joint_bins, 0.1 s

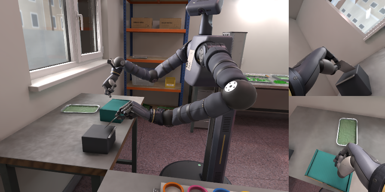R joints 48 11 -39 85 43 -88 69, 588 8 122, -28 56 -78, 88 -17 -44, 0, tips 21 44 80, 17 48 124, 6 43 74, -10 40 66, -23 39 59. L joints -1 76 -47 120 -73 -63 128, 487 353 138, 89 7 -46, -46 4 -89, 0, tips 15 -42 123, 18 -53 125, 6 -44 64, -10 -41 57, -22 -41 52. Torso joints 677. Base. Camera 368 1098 467, 1 -95 -30, -100 -2 2

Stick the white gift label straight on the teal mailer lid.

128 128 128 128 128 128 128 0 128 128 128 128 128 128 128 128 128 128 128 128 128 128 128 131 113 127 131 129 129 112 0 128 128 128 128 128 128 128 128 128 128 128 128 128 128 128 128 128 128 128
